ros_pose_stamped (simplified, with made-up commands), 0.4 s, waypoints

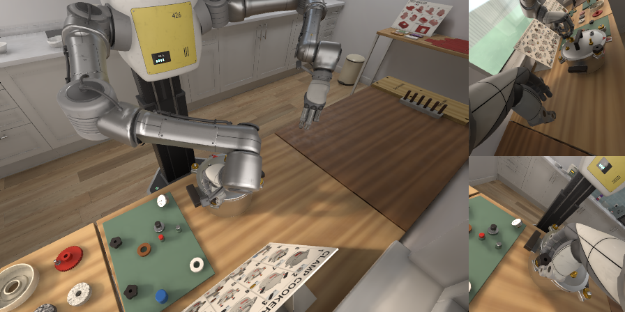R 634 -152 158, 0 -1 -100, -99 13 0, 25, tips 15 29 134, 26 71 135, 6 70 135, -11 43 68. L 604 271 231, 0 0 -100, -57 82 0, 32, tips 15 -27 135, 26 -74 136, 7 -75 136, -11 -43 71. Base. Camera 956 -342 703, -55 44 -71, 61 79 2
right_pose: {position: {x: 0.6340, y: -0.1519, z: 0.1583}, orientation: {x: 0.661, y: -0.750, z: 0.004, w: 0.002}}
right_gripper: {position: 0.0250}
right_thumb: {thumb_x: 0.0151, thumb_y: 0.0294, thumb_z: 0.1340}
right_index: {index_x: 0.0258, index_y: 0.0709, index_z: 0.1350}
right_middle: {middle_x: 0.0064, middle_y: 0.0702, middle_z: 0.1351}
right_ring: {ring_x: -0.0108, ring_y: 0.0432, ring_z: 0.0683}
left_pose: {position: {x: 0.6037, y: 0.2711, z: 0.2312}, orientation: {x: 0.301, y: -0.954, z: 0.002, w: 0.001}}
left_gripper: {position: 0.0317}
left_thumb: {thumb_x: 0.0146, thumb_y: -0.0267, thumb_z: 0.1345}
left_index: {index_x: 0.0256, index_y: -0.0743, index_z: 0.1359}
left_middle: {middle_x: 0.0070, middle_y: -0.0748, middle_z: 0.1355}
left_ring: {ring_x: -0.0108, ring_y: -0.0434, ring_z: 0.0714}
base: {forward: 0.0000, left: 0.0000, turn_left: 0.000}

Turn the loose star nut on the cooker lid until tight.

right_pose: {position: {x: 0.6334, y: -0.1524, z: 0.1590}, orientation: {x: 0.254, y: -0.967, z: 0.002, w: 0.002}}
right_gripper: {position: 0.0100}
right_thumb: {thumb_x: 0.0181, thumb_y: 0.0574, thumb_z: 0.1245}
right_index: {index_x: 0.0240, index_y: 0.0571, index_z: 0.1310}
right_middle: {middle_x: 0.0065, middle_y: 0.0564, middle_z: 0.1300}
right_ring: {ring_x: -0.0108, ring_y: 0.0443, ring_z: 0.0633}
left_pose: {position: {x: 0.6031, y: 0.2710, z: 0.2316}, orientation: {x: 0.301, y: -0.954, z: 0.002, w: 0.001}}
left_gripper: {position: 0.0316}
left_thumb: {thumb_x: 0.0144, thumb_y: -0.0268, thumb_z: 0.1345}
left_middle: {middle_x: 0.0070, middle_y: -0.0747, middle_z: 0.1355}
left_ring: {ring_x: -0.0108, ring_y: -0.0434, ring_z: 0.0715}
base: {forward: -0.0001, left: -0.0001, turn_left: 0.000}
